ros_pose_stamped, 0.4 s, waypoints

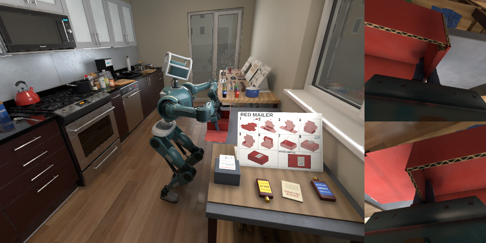R 374 -59 21, 29 3 -96, -6 100 1, 3. L 373 180 45, 43 3 -90, -4 100 1, 9. Base. Camera 525 -1271 648, -31 85 -42, 95 32 -6
right_pose: {position: {x: 0.3744, y: -0.0591, z: 0.0206}, orientation: {x: -0.030, y: 0.988, z: 0.010, w: 0.148}}
right_gripper: {position: 0.0026}
left_pose: {position: {x: 0.3731, y: 0.1801, z: 0.0446}, orientation: {x: -0.021, y: 0.976, z: 0.008, w: 0.218}}
left_gripper: {position: 0.0088}
base: {forward: 0.0000, left: 0.0000, turn_left: 0.000}

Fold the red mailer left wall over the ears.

right_pose: {position: {x: 0.3732, y: -0.0598, z: 0.0208}, orientation: {x: -0.034, y: 0.989, z: 0.012, w: 0.144}}
right_gripper: {position: 0.0246}
left_pose: {position: {x: 0.3734, y: 0.1803, z: 0.0271}, orientation: {x: -0.027, y: 0.976, z: 0.009, w: 0.216}}
left_gripper: {position: 0.0079}
